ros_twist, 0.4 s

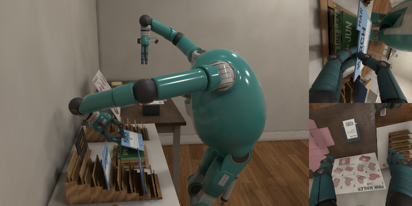R 386 -343 368, 1 0 -100, 0 100 0, 126, tips 0 -75 146, 12 74 147, -12 74 147. L 452 240 110, -71 -27 -65, -63 -17 76, 0, tips 0 1 143, 12 -13 149, -12 -14 150. Base. Camera 285 1313 576, 2 -96 -28, -100 -3 1

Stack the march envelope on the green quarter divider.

right_twist: {linear: {x: 0.000, y: 0.000, z: 0.000}, angular: {x: 0.00, y: 0.00, z: 0.00}}
right_gripper: {position: 0.126}
right_thumb: {thumb_x: 0.000, thumb_y: 0.000, thumb_z: 0.000}
right_index: {index_x: 0.000, index_y: 0.000, index_z: 0.000}
right_middle: {middle_x: 0.000, middle_y: 0.000, middle_z: 0.000}
left_twist: {linear: {x: 0.002, y: -0.001, z: -0.027}, angular: {x: 0.00, y: 0.00, z: 0.00}}
left_gripper: {position: 0.000}
left_thumb: {thumb_x: 0.000, thumb_y: 0.000, thumb_z: 0.000}
left_index: {index_x: 0.000, index_y: 0.000, index_z: 0.000}
left_middle: {middle_x: 0.000, middle_y: 0.000, middle_z: 0.000}
cmd_vel: {linear: {x: 0.000, y: 0.000}, angular: {z: 0.000}}
